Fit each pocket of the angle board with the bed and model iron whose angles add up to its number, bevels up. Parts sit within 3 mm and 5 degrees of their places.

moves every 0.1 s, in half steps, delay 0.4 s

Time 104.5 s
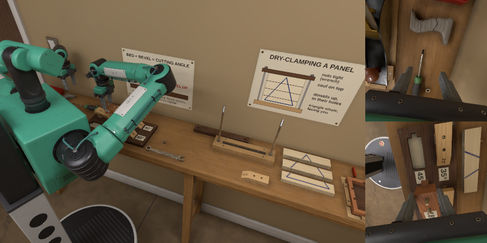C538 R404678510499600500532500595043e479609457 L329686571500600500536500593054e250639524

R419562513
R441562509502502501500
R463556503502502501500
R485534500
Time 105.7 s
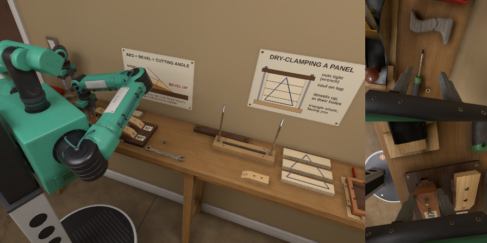C538 R374702516500600500536500593043e454622475 L329686571500600500536500593054e250639524

R499508498
R499510498
R501510496
R501506496
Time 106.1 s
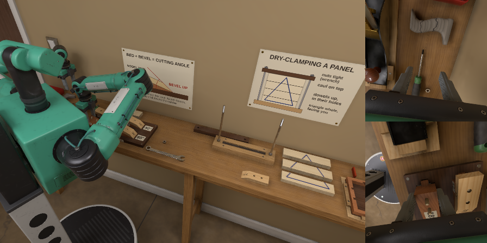C538 R374705515499600500537500593043e454623475 L329686571500600500536500593054e250639524

hold
hold
R501500498500500500511
hold
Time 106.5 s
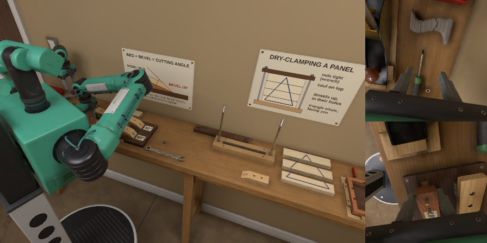C538 R374707515499600500537500593043e453624475 L329686571500600500536500593054e250639524

hold
hold
R499482496
R499454496
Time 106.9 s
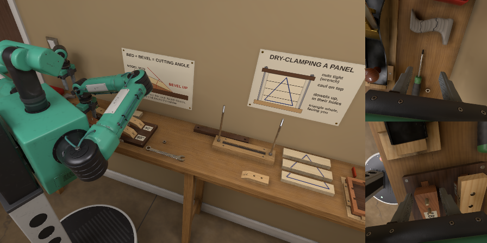C538 R374708516499600500537500593054e454625475 L329686571500600500536500593054e250639524

R520438489500510500500
R554442475500528500500
R580458464500538500500
R594476458500540500500e578462451
R599490457500542500500e579472447
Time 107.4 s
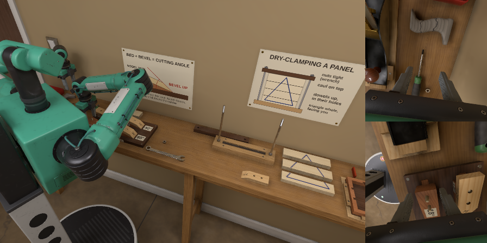C538 R374703515499600500537500593054e454622475 L329686571500600500536500593054e250639524

R599496457500542500500e576478444
R599500457498540499500e573482441
R597502456498540499500e571490438
R599502455499540498500
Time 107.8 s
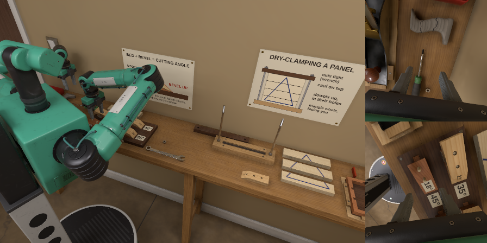C538 R389694509499600501559500581054e469613466 L329686571500600500536500593054e250639524

R599502455501540498500
R599504457500542500500
R599504457498542499500
R599502457498540499500
